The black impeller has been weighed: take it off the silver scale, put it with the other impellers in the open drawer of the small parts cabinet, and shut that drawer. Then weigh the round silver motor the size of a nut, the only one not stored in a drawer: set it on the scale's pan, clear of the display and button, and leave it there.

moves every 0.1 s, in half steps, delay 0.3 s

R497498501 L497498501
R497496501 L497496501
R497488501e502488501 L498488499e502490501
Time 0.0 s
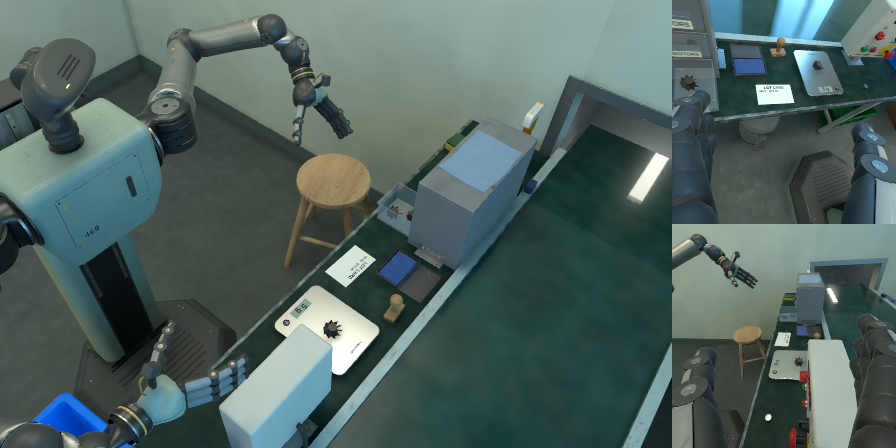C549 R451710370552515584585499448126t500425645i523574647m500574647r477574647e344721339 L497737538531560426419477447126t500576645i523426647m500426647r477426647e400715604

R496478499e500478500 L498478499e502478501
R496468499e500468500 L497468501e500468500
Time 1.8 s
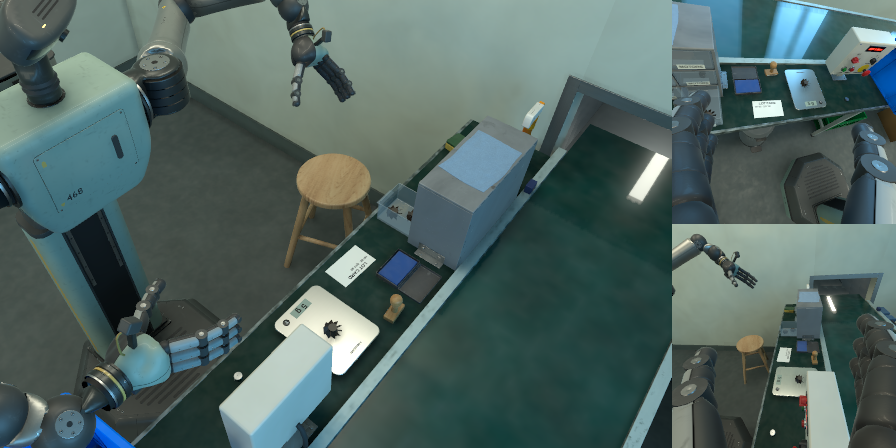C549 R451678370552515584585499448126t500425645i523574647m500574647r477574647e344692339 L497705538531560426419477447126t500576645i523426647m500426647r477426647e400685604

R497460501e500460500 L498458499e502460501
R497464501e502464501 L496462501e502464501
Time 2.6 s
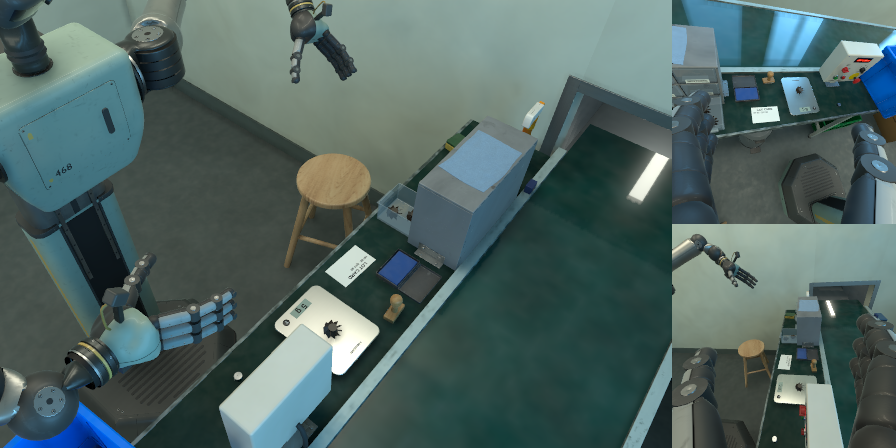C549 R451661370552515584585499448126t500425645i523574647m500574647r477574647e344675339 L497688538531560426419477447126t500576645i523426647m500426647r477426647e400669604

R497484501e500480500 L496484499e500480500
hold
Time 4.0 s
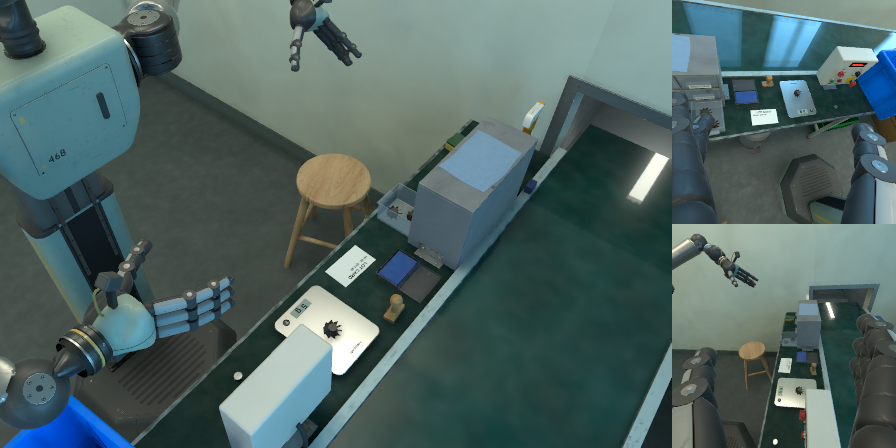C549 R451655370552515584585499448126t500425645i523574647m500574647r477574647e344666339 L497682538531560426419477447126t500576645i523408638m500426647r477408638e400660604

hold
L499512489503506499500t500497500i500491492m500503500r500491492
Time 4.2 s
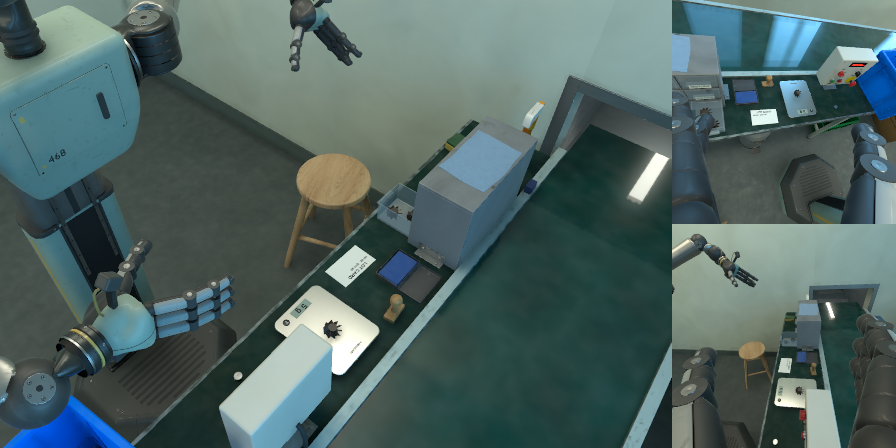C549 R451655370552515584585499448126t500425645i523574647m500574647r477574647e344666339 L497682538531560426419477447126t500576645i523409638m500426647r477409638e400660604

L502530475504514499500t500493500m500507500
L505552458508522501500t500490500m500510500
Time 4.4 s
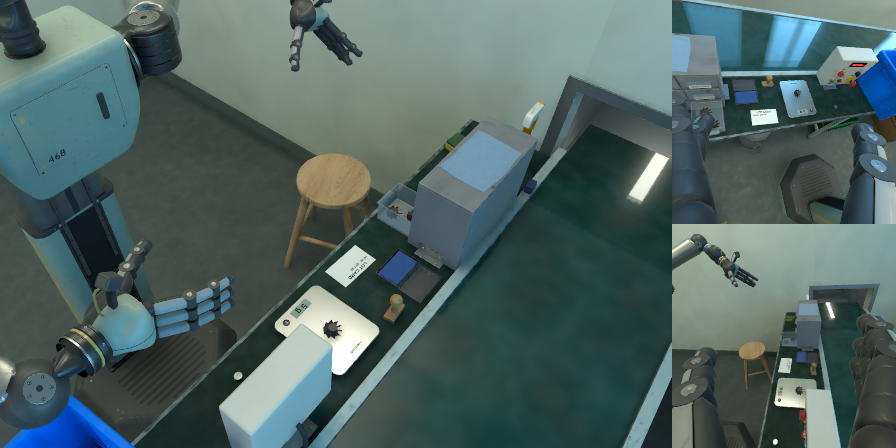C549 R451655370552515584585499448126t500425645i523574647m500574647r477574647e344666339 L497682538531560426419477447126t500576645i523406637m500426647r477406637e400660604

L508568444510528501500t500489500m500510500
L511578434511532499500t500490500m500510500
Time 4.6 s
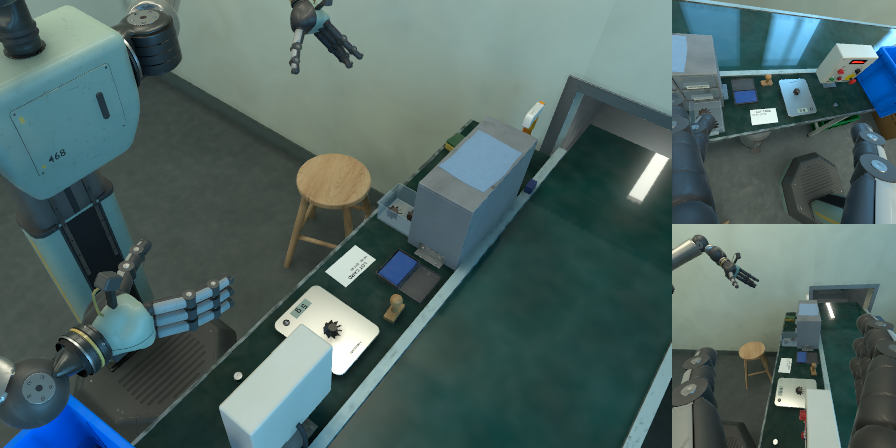C549 R451655370552515584585499448126t500425645i523574647m500574647r477574647e344666339 L497684536529561426417478449126t500574645i523405635m500428647r477405635e401659604

L511580432511530499500t500492500m500511500
L508580429511524499500t500494500m500511500
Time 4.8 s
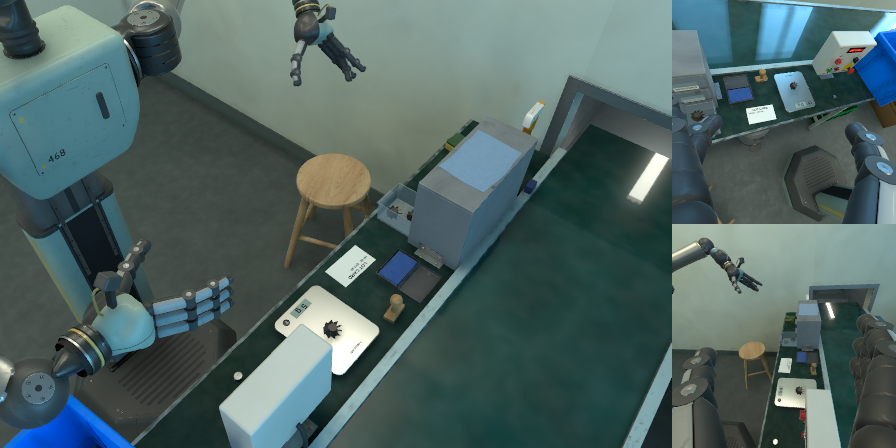C549 R451655370552515584585499448126t500425645i523574647m500574647r477574647e344666339 L497691531522563426412479457116t500568645i523403634m500435647r477403634e405658604

L507576427511520497500t500494500m500511500
L507574427511518497500t500494499m500511500
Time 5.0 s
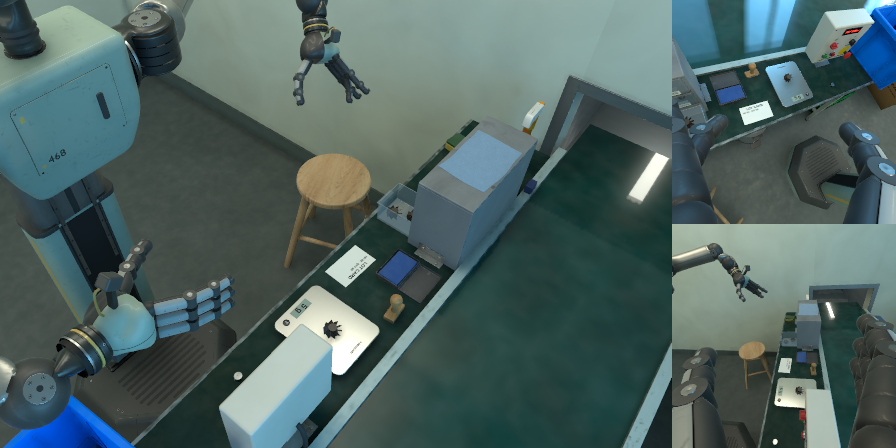C549 R451655370552515584585499448126t500425645i523574647m500574647r477574647e344666339 L499700524512566426408480467104t500562646i523402634m500440647r477402634e414657604

L510574423509514497500t500493499m500511500
L510574421509510497500t500492499m500505500
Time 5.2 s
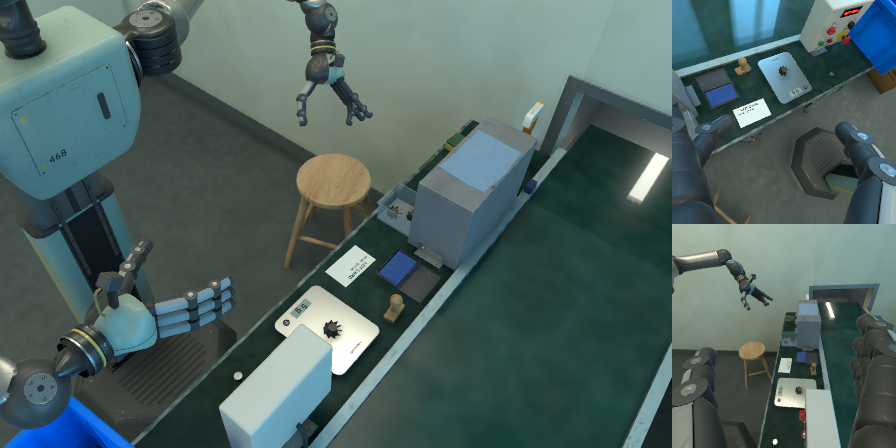C549 R451655370552515584585499448126t500425645i523574647m500574647r477574647e344666339 L500707518507568427406481473096t500559646i523402634m500446647r477402634e423656602

L508572423509508497500t500492500m500505500
L507570420509504497500t500491500
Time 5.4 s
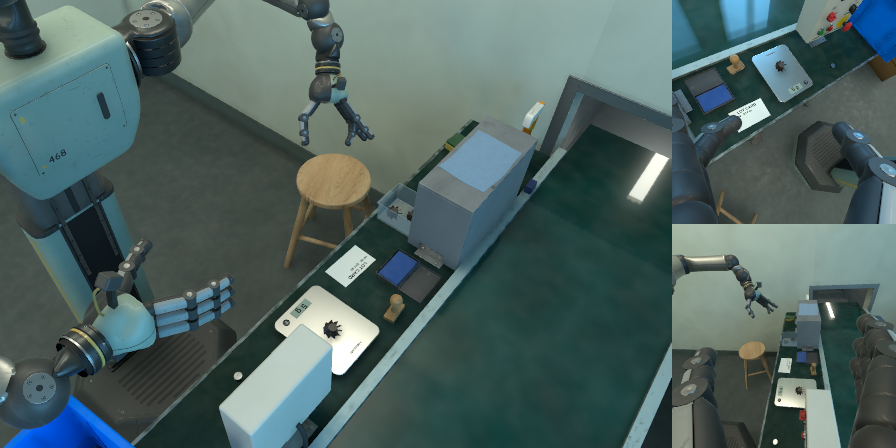C549 R451655370552515584585499448126t500425645i523574647m500574647r477574647e344667339 L501718507501572431403483480084t500555645i523402634m500453647r477402634e433656600

L505568420509498497500t500498500m500501500
L503566417510494495500t500496500i500496497m500512499r500496497
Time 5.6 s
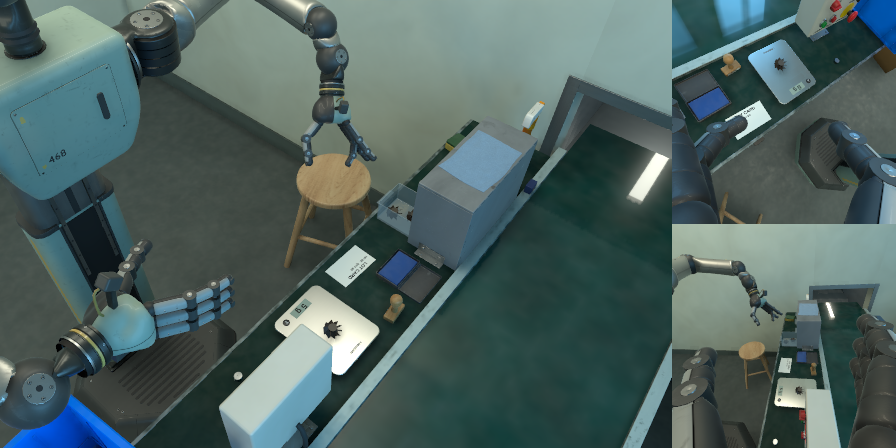C549 R451655370552515584585499448126t500425645i523574647m500574647r477574647e343667339 L502726499499574433403484484076t500551645i523402634m500457647r477402634e442656597

L502562421510490495500t500502500i500495496m500501500r500495496
L501540446t500498500
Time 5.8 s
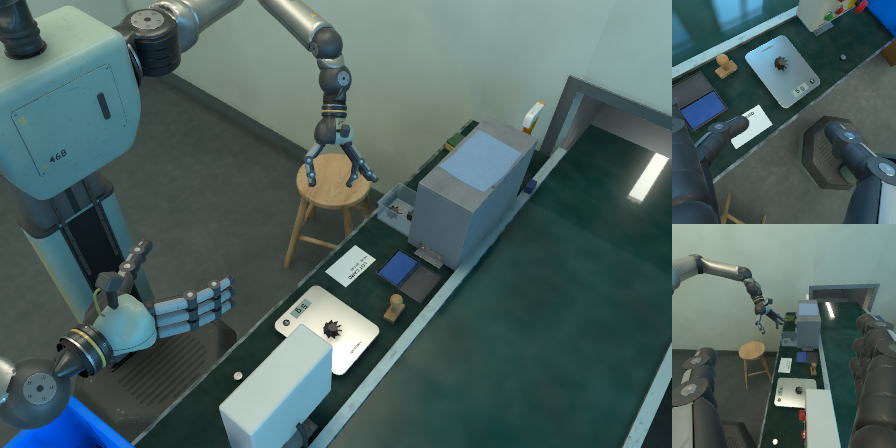C549 R451655370552515584585499448126t500425645i523574647m500574647r477574647e343667339 L503733492499576435402485485072t500548645i523402634m500459647r477402634e451657592

L498518474503494499500t500496500
L497508489
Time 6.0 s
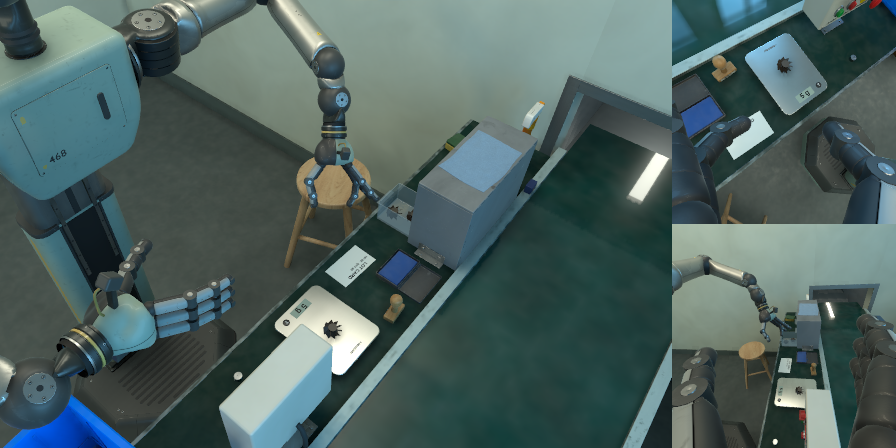C549 R451655370552515584585499448126t500425645i523574647m500574647r477574647e343667339 L504742481501579439402488482065t500546645i523401633m500463647r477401633e460659586

L497506491501496498500m500505499
L500508487t500489499i500502501m500518497r500502501
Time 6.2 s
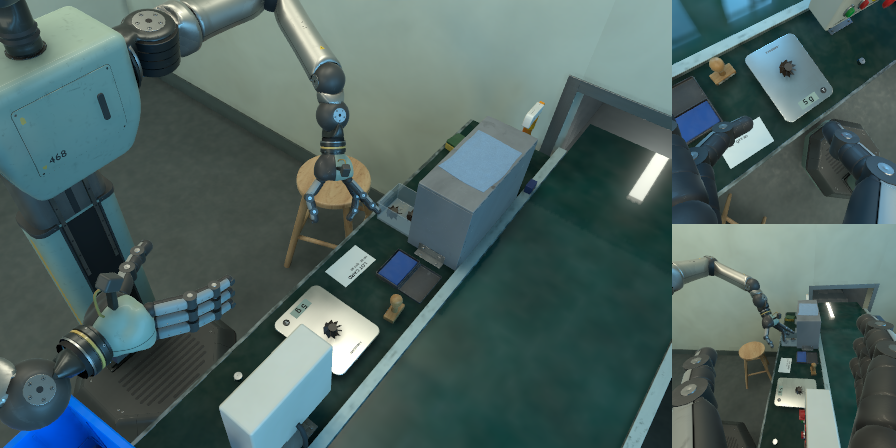C549 R451655370552515584585499448126t500425645i523574647m500574647r477574647e343667339 L504746476503580440403488479067t500546645i523399630m500462647r477399630e466660581

L499508485503498499500t500498500i500499499m500499500r500499499
L498508487503498499500i500498498r500498498
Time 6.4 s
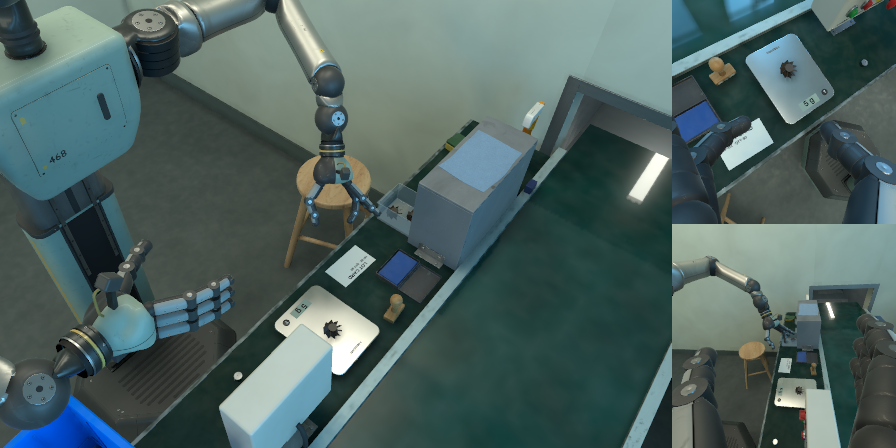C549 R451655370552515584585499448126t500425645i523574647m500574647r477574647e343667339 L504747475504580441403489478065t500544645i523399630m500461647r477399630e467660580

L498506487501498498500
L497506489500496500500
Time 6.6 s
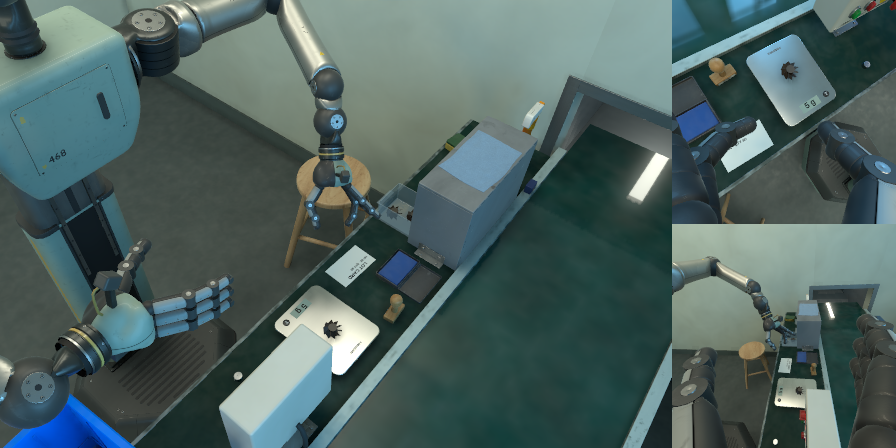C549 R451655370552515584585499448126t500425645i523574647m500574647r477574647e343667339 L504748473505581441403489477052t500540645i523400632m500470645r477400632e468661579

L497508489502496501500
L498508487503498499500m500499500
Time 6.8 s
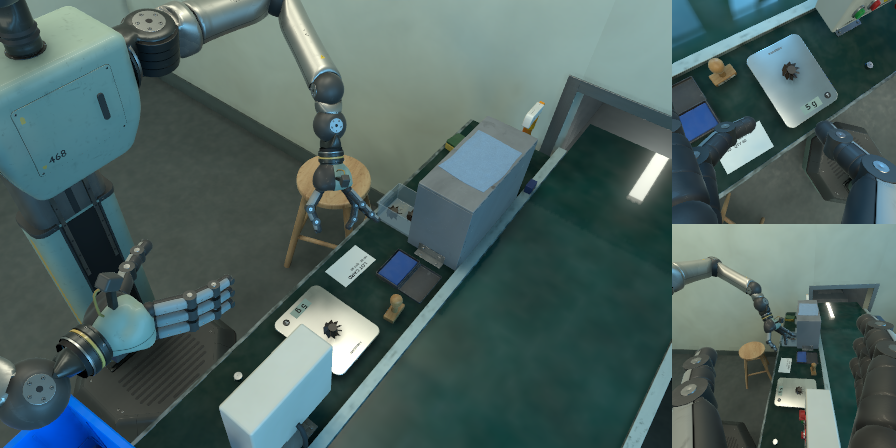C549 R451655370552515584585499448126t500425645i523574647m500574647r477574647e343667339 L504749471506581442404490476059t500540645i523400632m500463647r477400632e469661578

Re504496499 L500508485503498499500i500497497r500497497e511516485
L500508487503498499500e506524489
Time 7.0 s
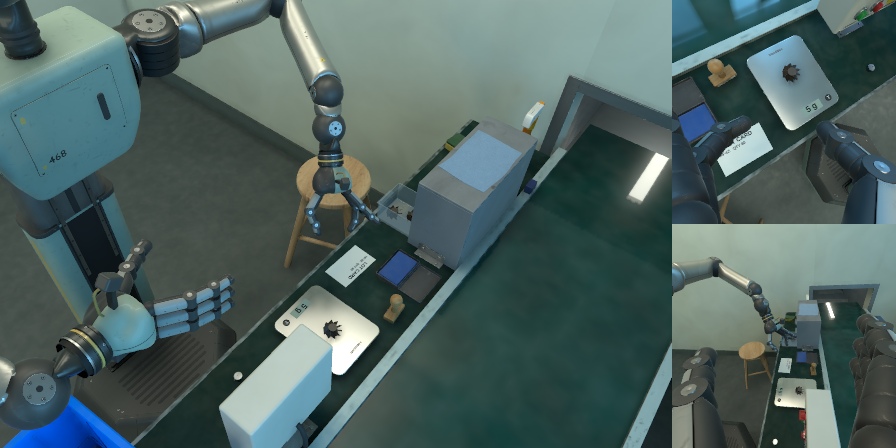C549 R451655370552515584585499448126t500425645i523574647m500574647r477574647e343667339 L504750470507581442404490474062t500541645i523400631m500461647r477400631e470662577

L496512486503498499500e507534485
L497508484503496499500e504542489
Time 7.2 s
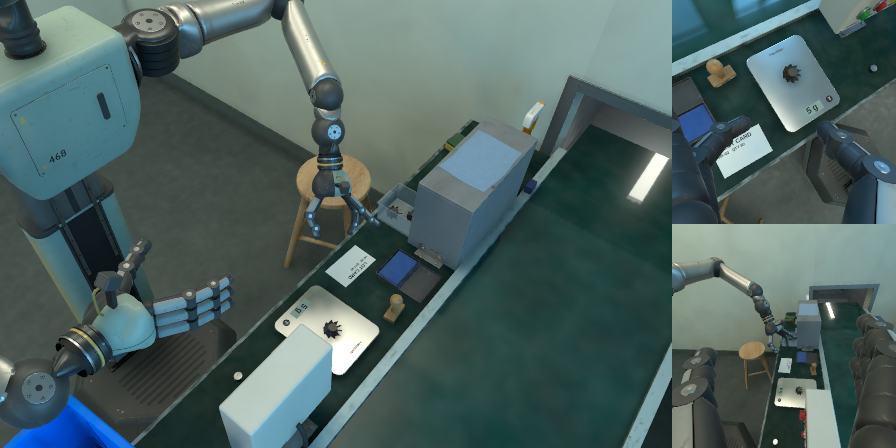C549 R451655370552515584585499448126t500425645i523574647m500574647r477574647e343667339 L504751468508582443404491474063t500541645i523400631m500461647r477400631e472662575

L497508489503494499500i500496497r500496497e499548491
L499510489e499544491
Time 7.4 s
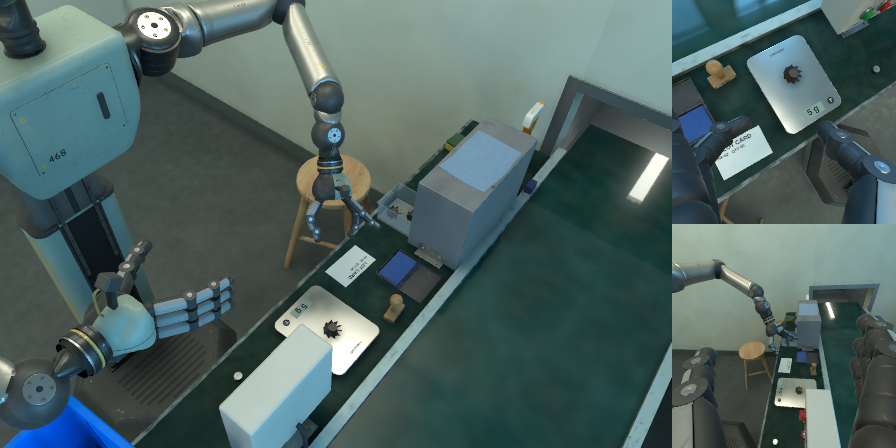C549 R451655370552515584585499448126t500425645i523574647m500574647r477574647e343666339 L504753467508582444404491473063t500541645i523400631m500461647r477400631e472664574

L499508489501496498500i500498498r500498498e500540487
L500506487503496499500e500540487
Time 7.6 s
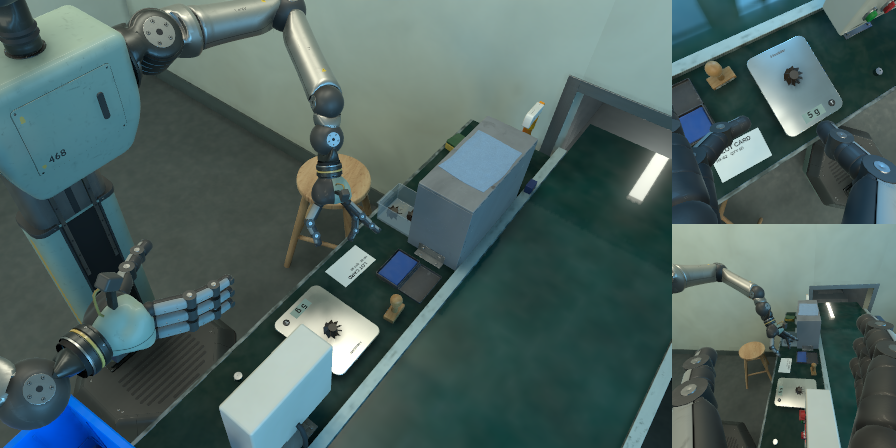C549 R451655370552515584585499448126t500425645i523574647m500574647r477574647e343666339 L504754465509583444405491471063t500541645i523400631m500461647r477400631e473668573

L496508486502496501500e500540485
L496508486503496499500e500536485
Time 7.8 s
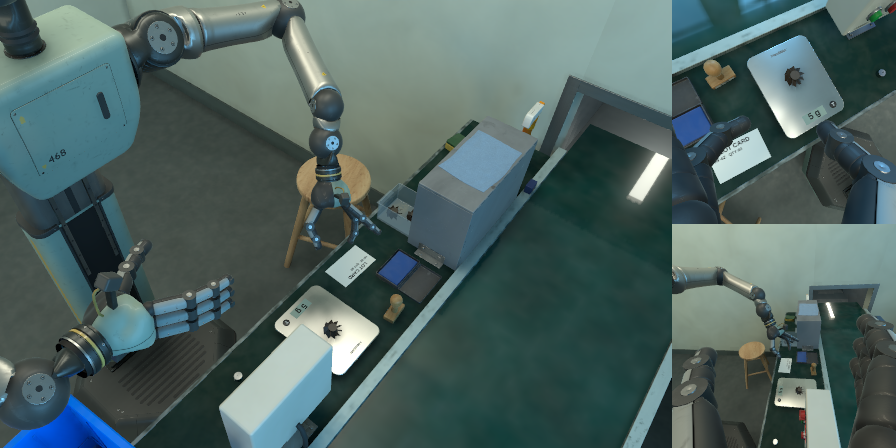C549 R451655370552515584585499448126t500425645i523574647m500574647r477574647e343666339 L505755464510583445405491469063t500541645i523397629m500461647r477397629e472673573

L497510489503496499500e499538485
L498508487501494498500e497540484
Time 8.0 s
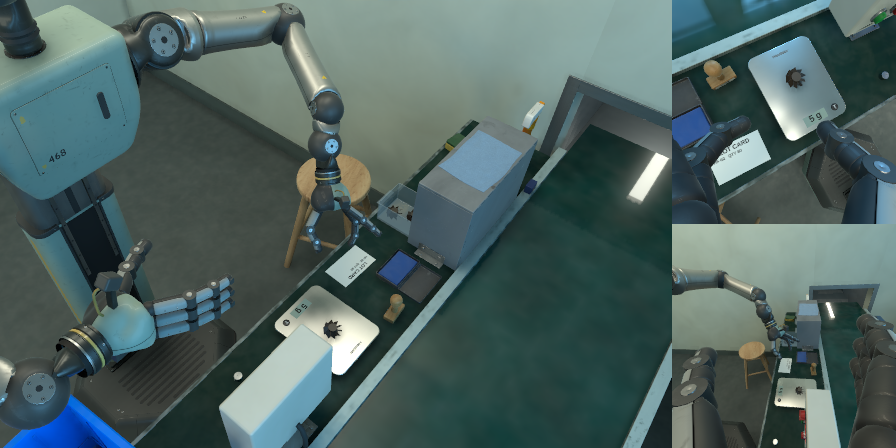C549 R451655370552515584585499448126t500425645i523574647m500574647r477574647e343666339 L505756463511583446406492468063t500541645i523397629m500461647r477397629e472677572

L498510487e497540482
L498508487502496501500e498540480
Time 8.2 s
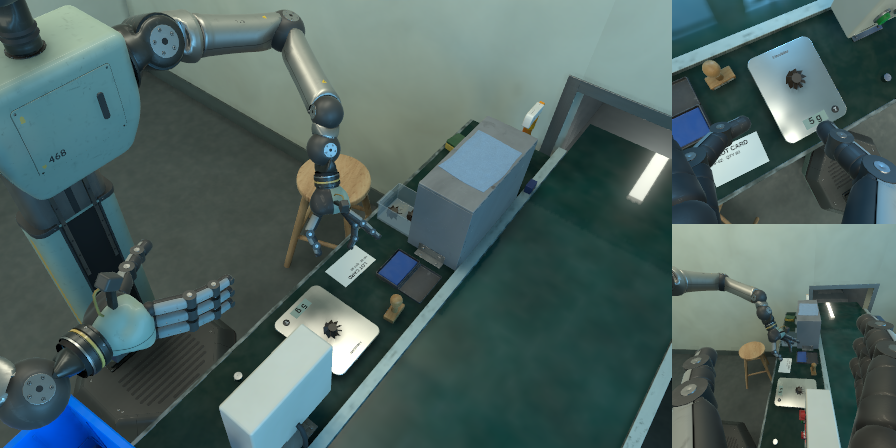C549 R451655370552515584585499448126t500425645i523574647m500574647r477574647e343666339 L504757461512584446406492466063t500541645i523397629m500461647r477397629e472681570

L496514480504490499500e484580463
L493524470507480498500e458634440
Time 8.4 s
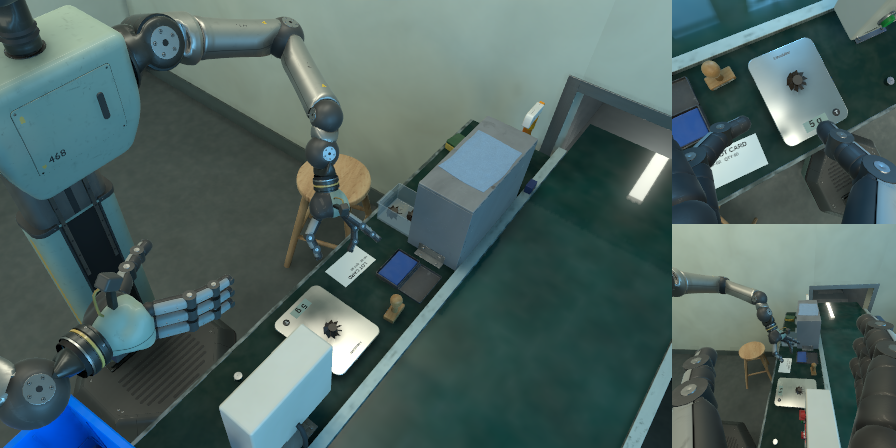C549 R451655370552515584585499448126t500425645i523574647m500574647r477574647e343666339 L504758460513584447407492464063t500541645i523397629m500461647r477397629e471685569

L491530470506474500500e438654417
L492528472508474501500e426648397
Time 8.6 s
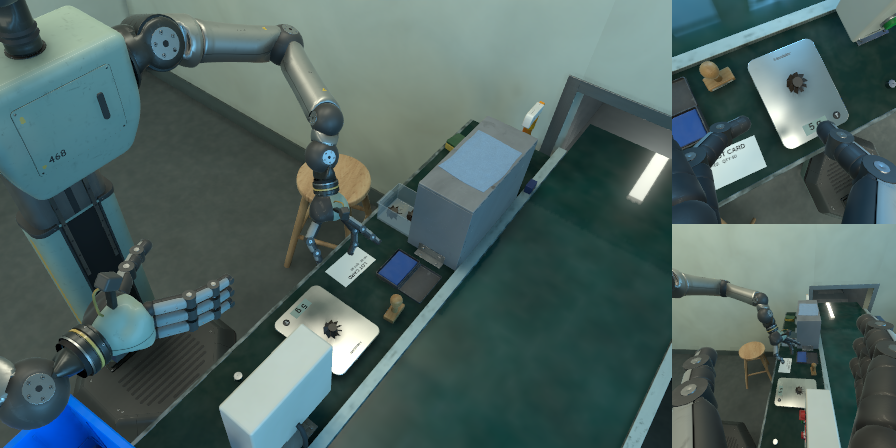C549 R451655370552515584585499448126t500425645i523574647m500574647r477574647e343667339 L505760458515584448408493462063t500541645i523397629m500461647r477397629e471688567

L491526474509472499500e418632381
L490530472509470499500e416608374
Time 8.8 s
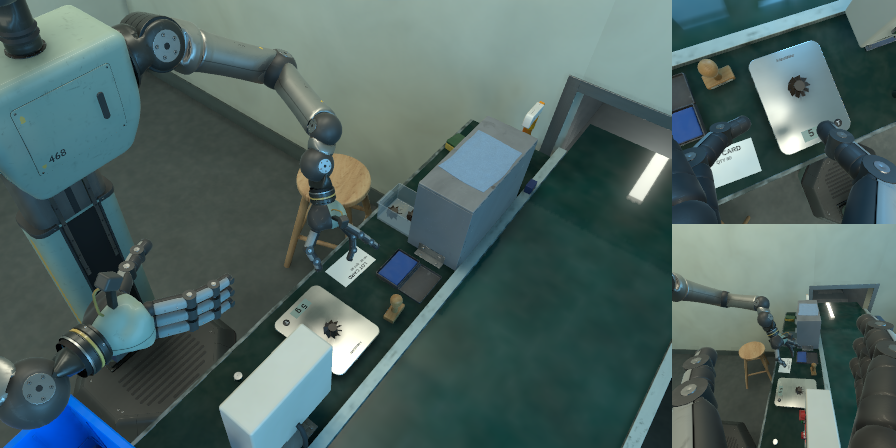C549 R451655370552515584585499448126t500425645i523574647m500574647r477574647e343666339 L504763454519585452411494454063t500541645i523398629m500460647r477398629e467702562

L490538465509466499500e427576386
L492546453509468499500e439550409
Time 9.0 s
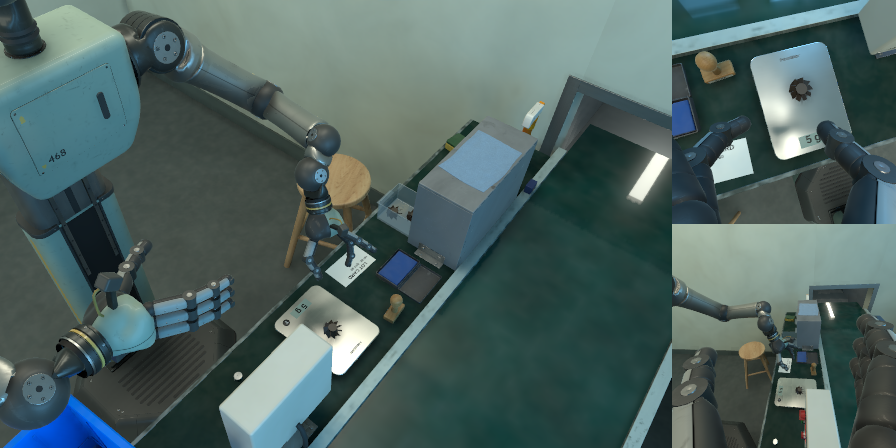C549 R451655370552515584585499448126t500425645i523574647m500574647r477574647e343666339 L504766452523587456416495446063t500541645i523398629m500460647r477398629e459718552

L494558441509474499500e451532442
L497560444507484498500e474514475
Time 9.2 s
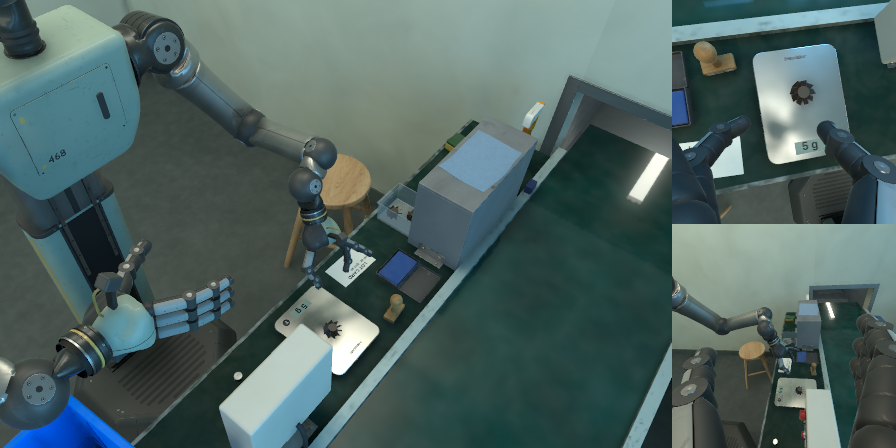C549 R451655370552515584585499448126t500425645i523574647m500574647r477574647e343666339 L503769449528588461423496436063t500541645i523398629m500460647r477398629e450730538

L500546462e495502496
L501528477e505498504
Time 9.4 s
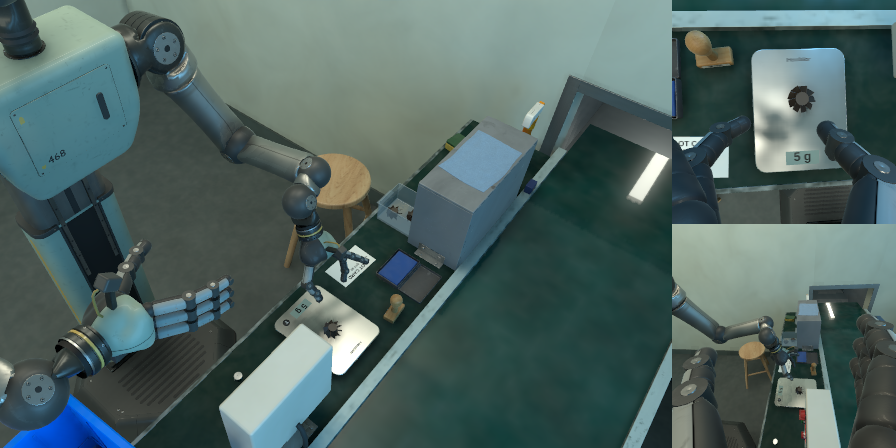C549 R451655370552515584585499448126t500425645i523574647m500574647r477574647e343666339 L503775443532589467431498428063t500541645i523398629m500460647r477398629e443736529

L501510490
hold
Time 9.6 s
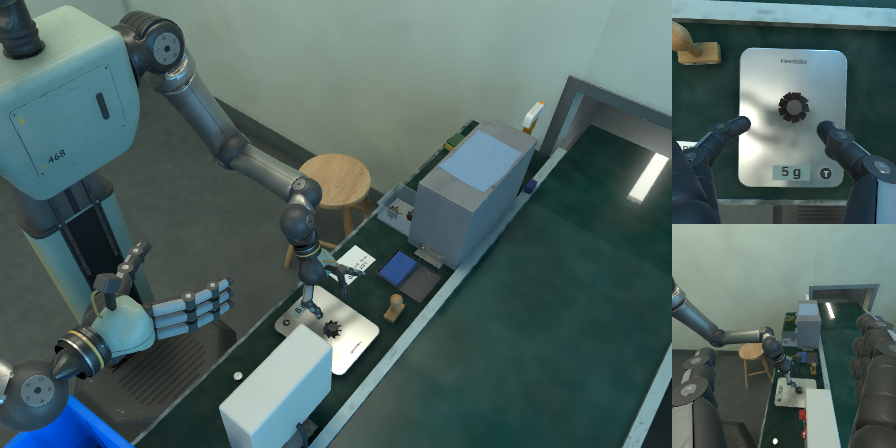C549 R450655369552515584585499448126t500425645i523574647m500574647r477574647e343666339 L502782437533590472434500425063t500541645i523398629m500460647r477398629e439738525

L500496500
hold
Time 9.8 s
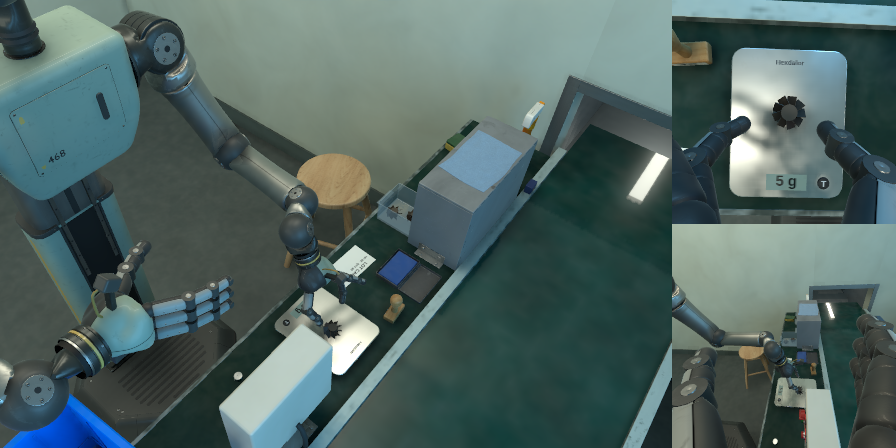C549 R451655369552515584585499448126t500425645i523574647m500574647r477574647e343666339 L502785435533590472435500424063t500541645i523398629m500460647r477398629e439738525

hold
hold
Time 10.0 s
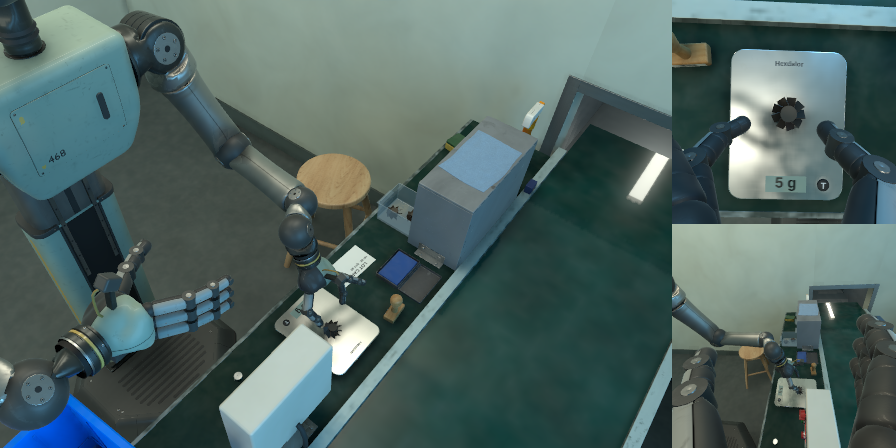C549 R451655370552515584585499448126t500425645i523574647m500574647r477574647e343666339 L503785435534590471435500424063t500541645i523398629m500460647r477398629e439738525

L499496502
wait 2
L501510498500498500500t500499500m500501500e499500497
